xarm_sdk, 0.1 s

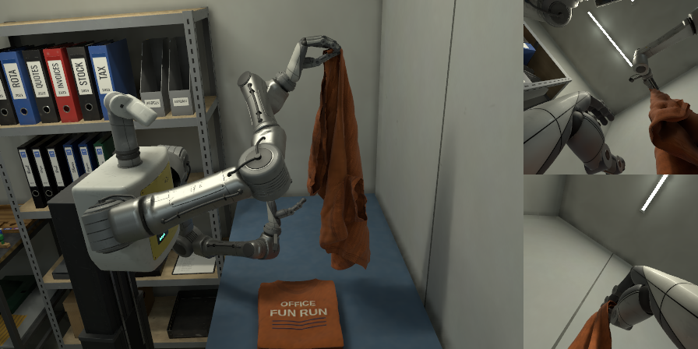R 616 220 910, 98 17 8, -8 -2 100, 0, tips 17 41 135, 25 54 136, 6 53 136, -11 52 132. L 481 309 423, 81 27 52, 57 -16 -81, 66, tips 12 -10 134, 25 -92 136, 6 -93 135, -11 -93 131. Base. Camera 607 -1035 1077, -16 90 -40, 99 15 -7
right.set_servo_cartesian([616.1, 220.2, 910.5, 85.3, -0.1, 100.1])
right.set_gripper_position(0)
right.move_thumb(16.9, 41.1, 135.1)
right.move_index(25.5, 54.2, 135.8)
right.move_middle(6.2, 52.5, 136.3)
right.move_ring(-11.0, 51.7, 131.7)
left.set_servo_cartesian([480.9, 309.0, 422.8, -57.2, -16.4, -82.2])
left.set_gripper_position(543)
left.move_thumb(11.9, -10.0, 134.2)
left.move_index(24.7, -92.1, 135.6)
left.move_middle(6.3, -92.6, 135.1)
left.move_ring(-11.3, -93.1, 131.2)
base.move(0.0, 0.0, 0.0)

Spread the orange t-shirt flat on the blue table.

right.set_servo_cartesian([616.7, 219.9, 910.5, 85.3, -0.1, 100.1])
right.move_thumb(22.7, 84.0, 111.8)
right.move_index(18.3, 29.9, 123.7)
right.move_middle(4.7, 39.3, 128.7)
left.set_servo_cartesian([478.3, 271.5, 430.1, -51.3, -16.6, -82.9])
left.move_thumb(11.6, -10.4, 134.1)
left.move_index(24.7, -92.2, 135.6)
left.move_middle(6.3, -92.7, 135.2)
left.move_ring(-11.3, -93.5, 131.2)
base.move(0.0, -0.1, 0.0)
